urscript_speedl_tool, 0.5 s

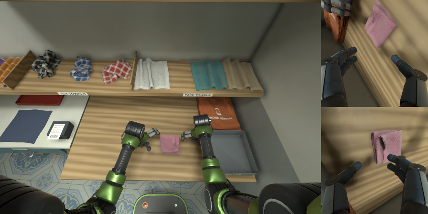R 179 895 380, -43 90 2, -90 -43 3, 58, tips 0 -38 145, 12 37 146, -12 37 147. L -50 845 367, 50 77 39, -63 63 -45, 79, tips 0 48 145, 12 -48 147, -12 -48 147. Base. Head 0 54. Camera 1002, 0 81 58, 100 0 0

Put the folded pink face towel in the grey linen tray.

speedl(in_tool([-0.004, 0.049, 0.074, 0.26, 0.02, -0.02]), a=5) # right
rq_move(136) # right
set_thumb([0.000, 0.000, 0.000]) # right
set_index([0.000, 0.000, 0.000]) # right
set_middle([0.000, 0.000, 0.000]) # right
speedl(in_tool([-0.089, 0.033, -0.098, 0.26, -0.42, -0.42]), a=5) # left
rq_move(95) # left
set_thumb([0.000, 0.000, 0.000]) # left
set_index([0.000, 0.000, 0.000]) # left
set_middle([0.000, 0.000, 0.000]) # left
set_base([0.000, 0.000, 0.000])
set_head([0.00, 0.00])
